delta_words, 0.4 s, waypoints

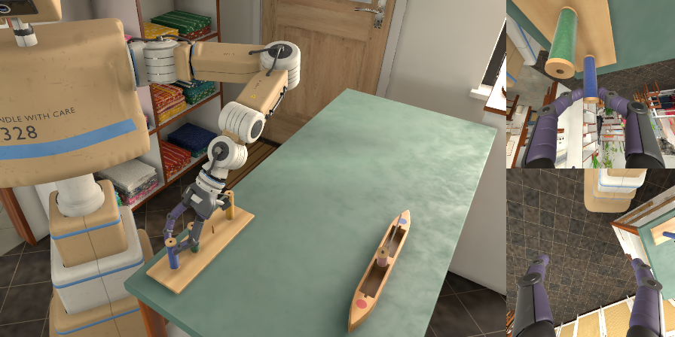R -502 419 444, 0 100 0, 92 0 39, 126, tips 0 -74 146, 0 74 147. L -169 648 589, -51 77 -39, 60 0 -80, 18, tips 0 18 145, 0 -17 146. Base. Camera 740, 1 60 80, 100 -1 0

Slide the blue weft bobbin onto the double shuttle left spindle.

R right 0 tipaway 0 L right 16 up 69 away 4 ccw 3 tipleft 1 close 14t500485493i500523489 B500500500
